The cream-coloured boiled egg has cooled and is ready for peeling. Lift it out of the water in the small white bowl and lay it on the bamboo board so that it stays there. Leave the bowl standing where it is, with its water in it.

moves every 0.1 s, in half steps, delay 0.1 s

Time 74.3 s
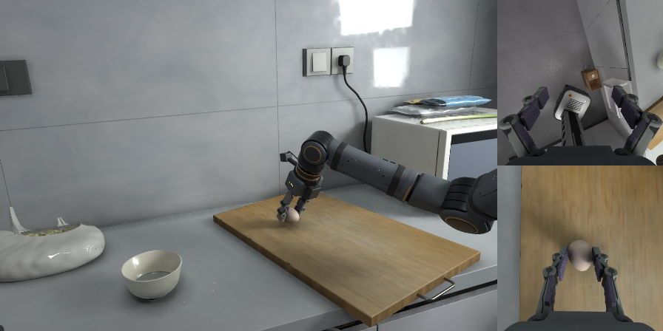C516 R523601485474587542585500552042e603573418 L462543273475594522498477597106e523504196

R502506499
hold
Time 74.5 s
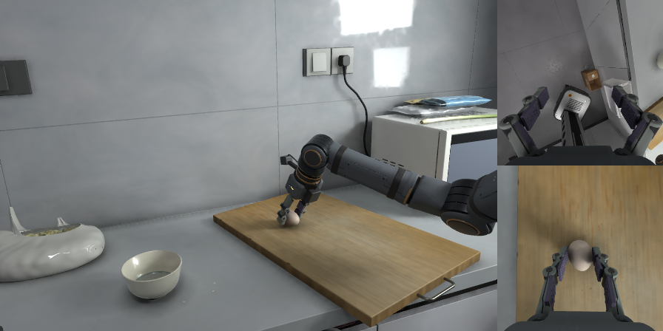C516 R523603485474587542585500552042e603573417 L462543273475594522498477597106e523504196

hold
hold
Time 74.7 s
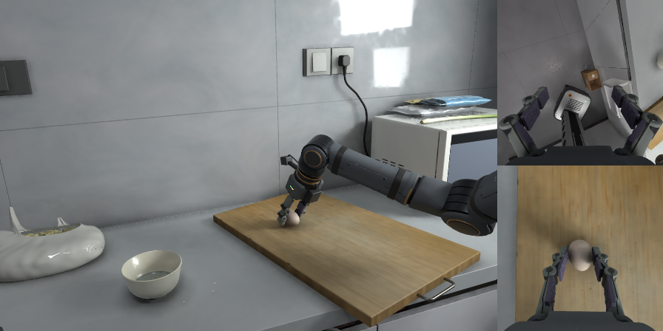C516 R523603485474587542585500552042e603573417 L462543273475594522498477597106e523504196

R502498499500500500500
hold
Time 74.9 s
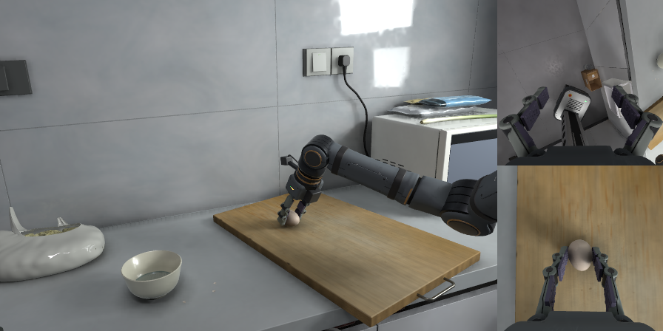C516 R523603485474587542585500552042e603573417 L462543273475594522498477597106e523504196

hold
hold
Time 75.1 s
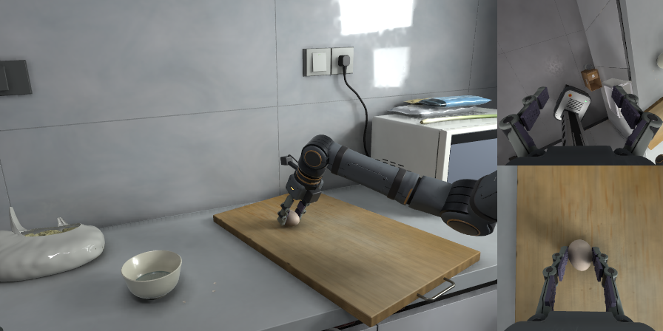C516 R523603485474587542585500552042e603573417 L462543273475594522498477597106e523504196

hold
hold
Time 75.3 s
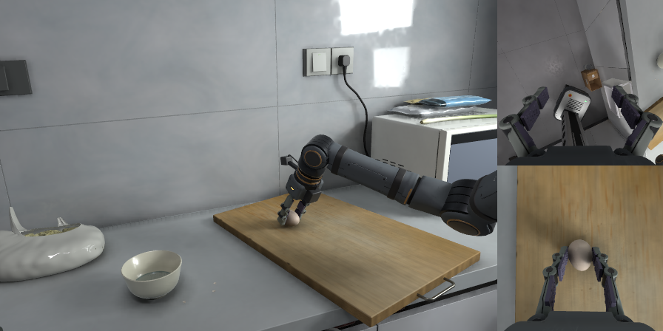C516 R523603485474587542585500552042e603573417 L462543273475594522498477597106e523504196

hold
hold
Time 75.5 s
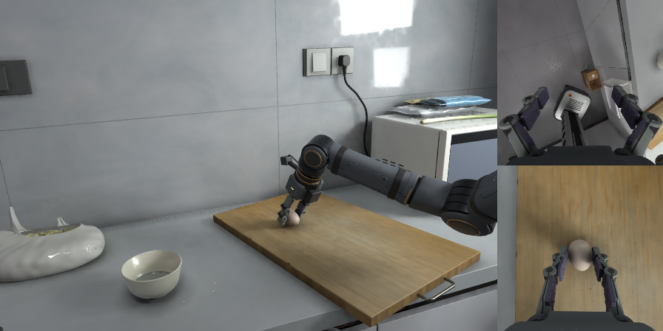C516 R523603485474587542585500552042e603573417 L462543273475594522498477597106e523504196

R502498499500500500522
hold
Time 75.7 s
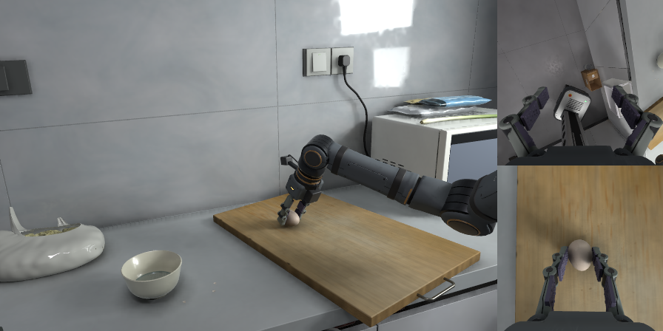C516 R523603485474587542585500552042e603573417 L462543273475594522498477597106e523504196

hold
hold
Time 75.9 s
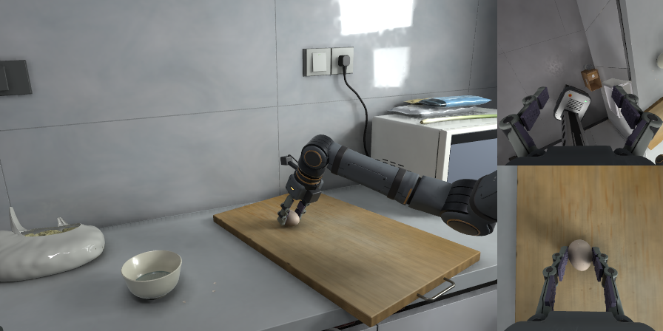C516 R523603485475587542585500552045e603573417 L462543273475594522498477597106e523504196

hold
hold
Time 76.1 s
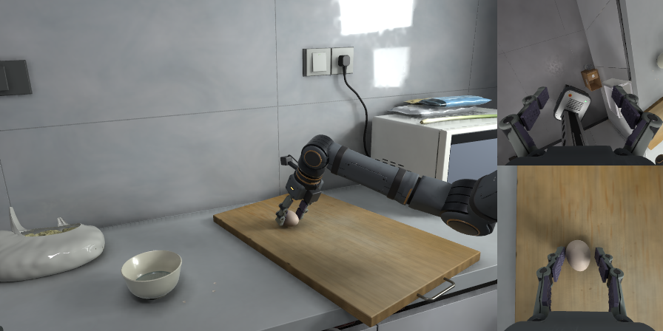C516 R523603485475587542585500552064e603573417 L462543273475594522498477597106e523504196

hold
R503494496
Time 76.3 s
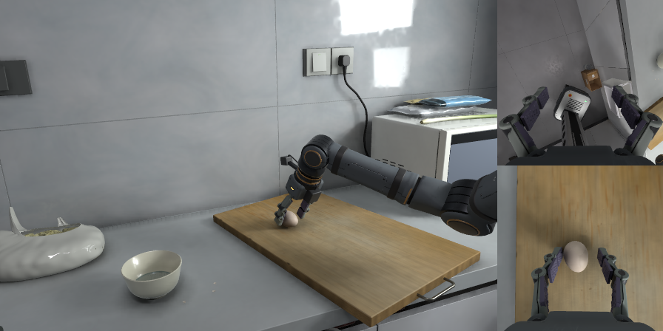C516 R523603485475587542585500552064e603573417 L462543273475594522498477597106e523504196

R503486494
R507466487
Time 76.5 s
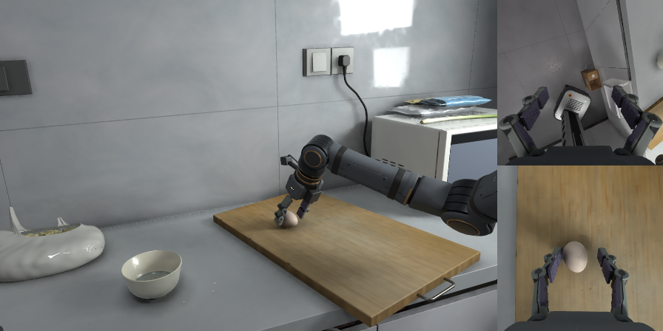C516 R523603485475587542585500552064e604573418 L462543273475594522498477597106e523504196

R511442483
R517414476
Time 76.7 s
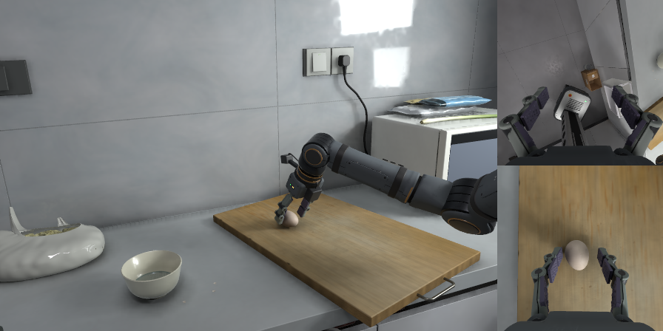C516 R523600484474587542585500552064e605571419 L462543273475594522498477597106e523504196

R522396468
R522392464
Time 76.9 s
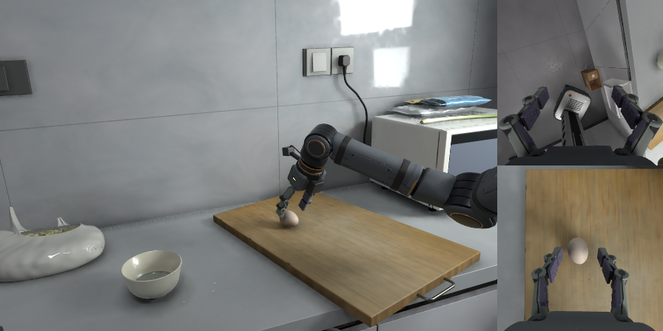C516 R524594482474587543585500552064e606569420 L462543273475594522498477597106e523504196

R523402466
R518426473498500501500
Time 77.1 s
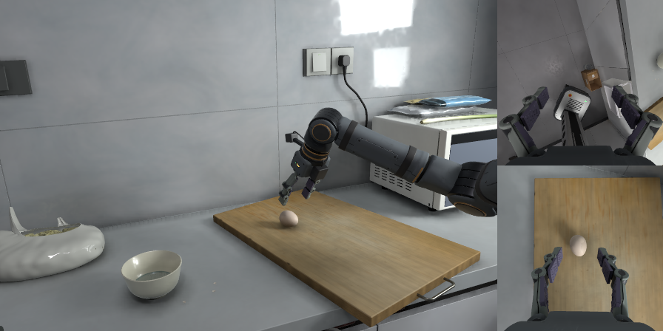C516 R527582478474587543585500552064e611562424 L462543273475594522498477597106e523504196

R513450482
R507474492
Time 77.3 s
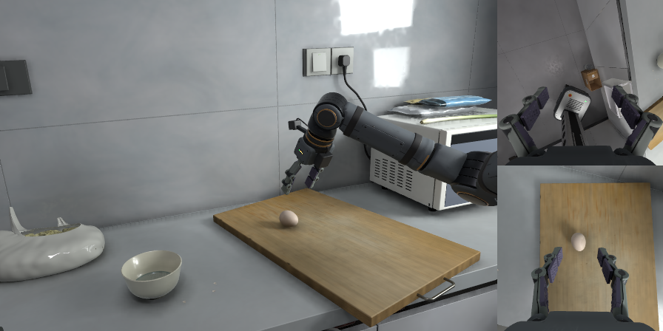C516 R528577476474587543585500552064e612560424 L462543273475594522498477597106e523504196

hold
hold
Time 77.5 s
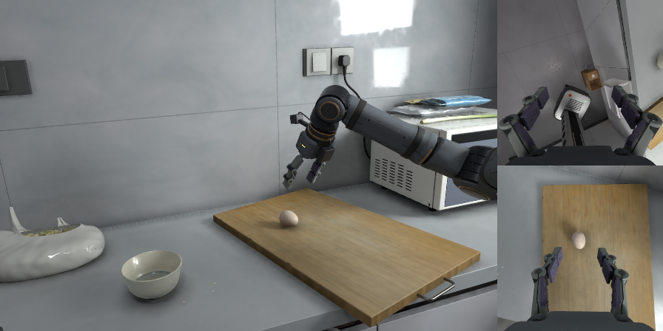C516 R528574475474587542586500552064e612558425 L462543273475594522498477597106e523504196

hold
hold
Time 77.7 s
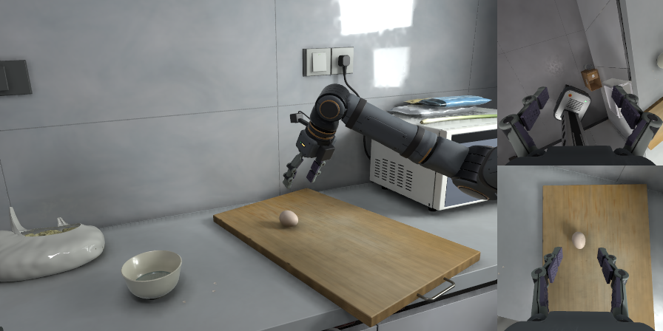C516 R528574475474587542585500552064e612558425 L462543273475594522498477597106e523504196

hold
hold
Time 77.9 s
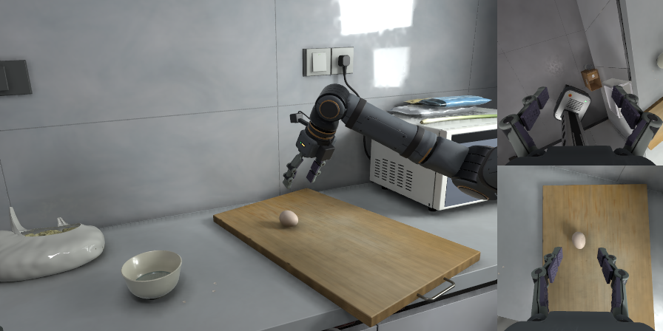C516 R528574475474587542585500552064e612558425 L462543273475594522498477597106e523504196

R503498496
hold
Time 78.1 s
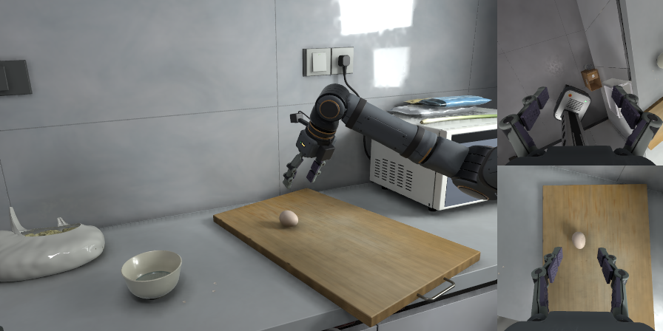C516 R528574475474587542585500552064e612558425 L462543273475594522498477597106e523504196

hold
R501498497
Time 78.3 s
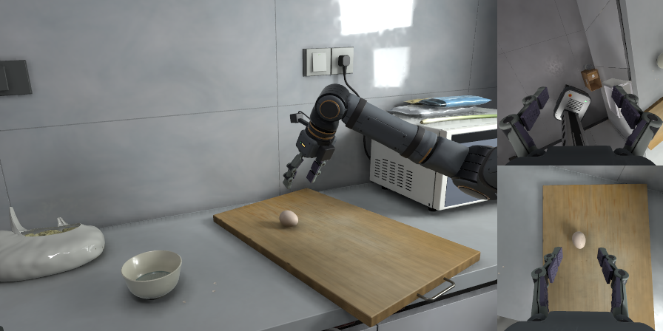C516 R528574475474587542585500552064e612558425 L462543273475594522498477597106e523504196

hold
hold
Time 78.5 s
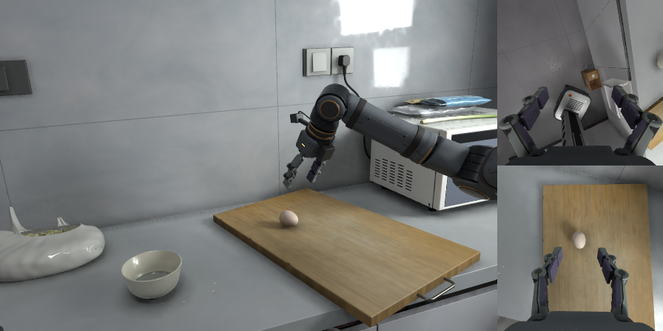C516 R528574475474587542585500552064e612558425 L462543273475594522498477597106e523504196

hold
hold
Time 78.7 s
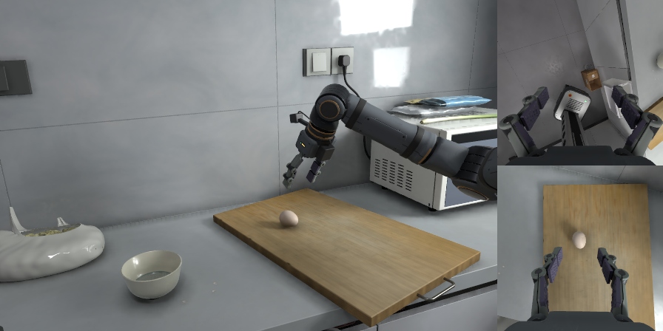C516 R528574475474587542585500552064e612559425 L462543273475594522498477597106e523504196

hold
hold
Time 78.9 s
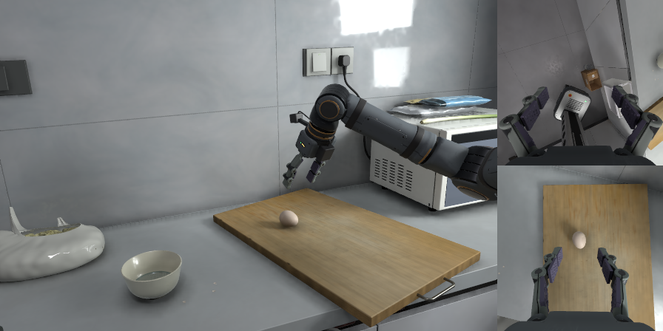C516 R528574475474587542585500552064e612559425 L462543273475594522498477597106e523504196

hold
hold
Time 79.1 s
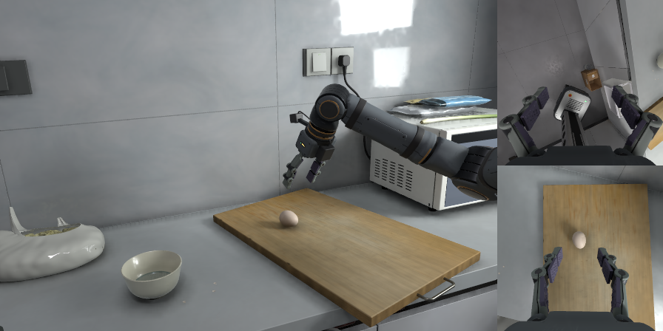C516 R528574475474587542585500552064e612559425 L462543273475594522498477597106e523504196

hold
hold
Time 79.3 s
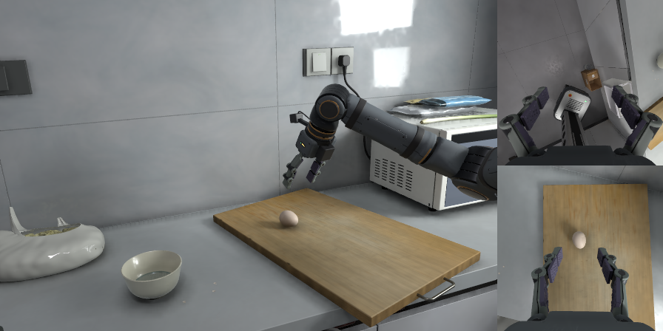C516 R528574475474587542585500552064e612559425 L462543273475594522498477597106e523504196

hold
hold
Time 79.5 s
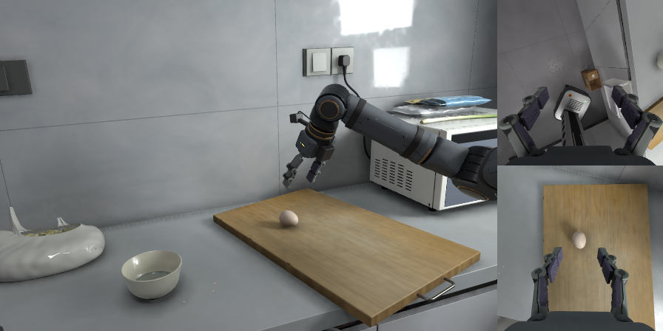C516 R528574475474587542585500552064e612559425 L462543273475594522498477597106e523504196

hold
hold
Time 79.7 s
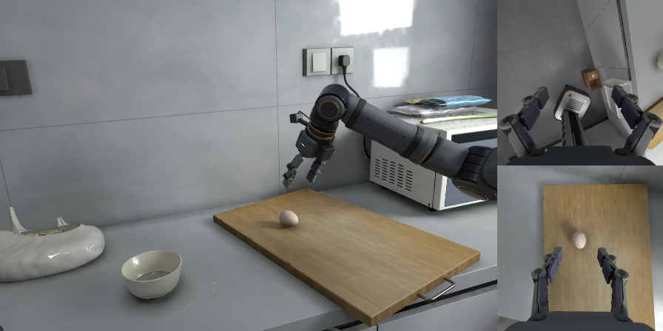C516 R528574475474587542585500552064e612559425 L462543273475594522498477597106e523504196

hold
hold
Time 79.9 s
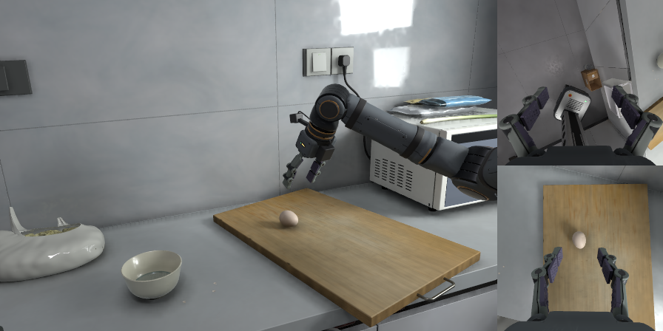C516 R528574475474587542585500552064e612559425 L462543273475594522498477597106e523504196

done
